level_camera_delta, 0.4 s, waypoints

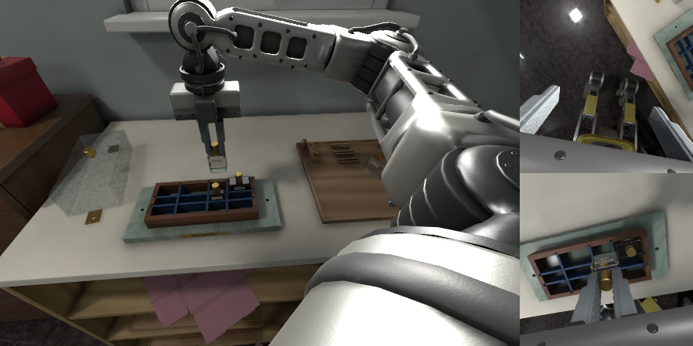R -90 264 374, 0 100 0, 99 0 10, 15. L -299 47 68, 0 100 0, 69 0 72, 110. Base. Head -46 42. Camera 426, 0 67 74, 100 0 0

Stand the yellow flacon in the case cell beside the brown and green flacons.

R492510498500500500486 L501500501 B500500500 E500500
